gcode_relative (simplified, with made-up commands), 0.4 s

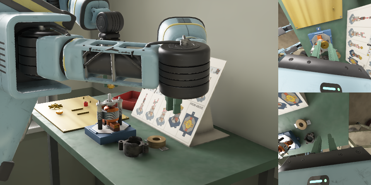R 415 -320 162, 0 0 -100, -12 -99 0, 22. L 431 8 163, 0 0 -100, 86 -52 0, 25. Base. Camera -297 -1055 500, 60 75 -28, 78 -63 0

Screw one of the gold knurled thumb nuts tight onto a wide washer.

T2 G91 G1 X1.3 Y-41.4 Z-11.5 A-0.1 B0.3 C8.6 S14.0
